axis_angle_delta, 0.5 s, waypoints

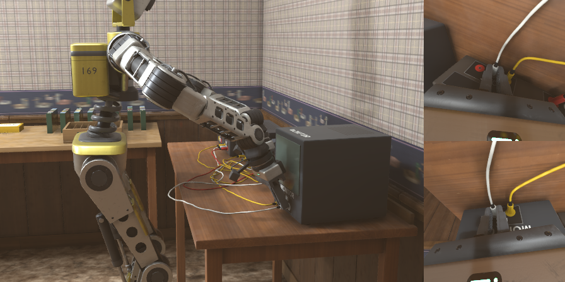R 444 -428 39, 44 -7 -90, -6 99 -11, 10. L 498 -184 37, 30 -30 -90, 4 95 -31, 10. Base. Camera 9 -1716 489, 18 96 -20, 98 -18 -1

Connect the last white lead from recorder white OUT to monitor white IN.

right position: -0.2 -0.1 0.0; rotation: 0.49 0.87 -0.08 0.2; gripper: 2.5
left position: -0.1 0.0 0.1; rotation: -0.44 -0.87 0.22 0.1; gripper: 2.5
base: 0.0 0.0 0.0
